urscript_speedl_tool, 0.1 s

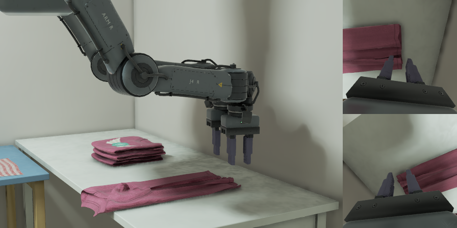R 184 340 1427, 0 100 0, -97 0 -25, 35. L 154 340 1546, 0 100 0, 97 0 25, 34. Base. Camera 437, 0 15 99, 100 0 0

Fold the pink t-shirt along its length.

speedl(in_tool([0.000, 0.000, 0.000, 0.00, 0.00, 0.00]), a=5) # right
rq_move(160) # right
speedl(in_tool([0.000, 0.000, 0.000, 0.00, 0.00, 0.00]), a=5) # left
rq_move(162) # left
set_base([-0.009, -0.157, 0.50])
